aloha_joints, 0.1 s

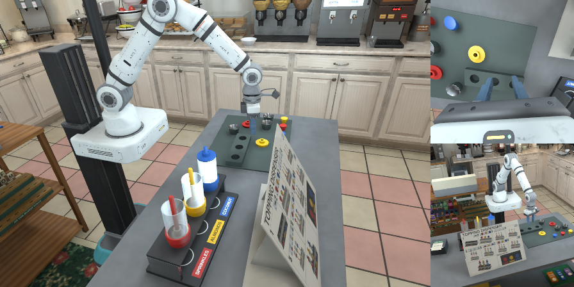R joints -12 34 101 0 43 -5, 597 118 144, 2 1 -100, 30 -95 0, 42. Torso joints 546. Base. Camera 799 -819 690, -31 78 -54, 94 33 -6
[-0.216, 0.602, 1.762, 0.001, 0.755, -0.089, 0.38, 0.546, 0.000, 0.000, 0.000]

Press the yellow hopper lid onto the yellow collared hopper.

[-0.291, 0.691, 1.677, 0.004, 0.763, -0.052, 0.38, 0.546, 0.000, 0.000, 0.000]
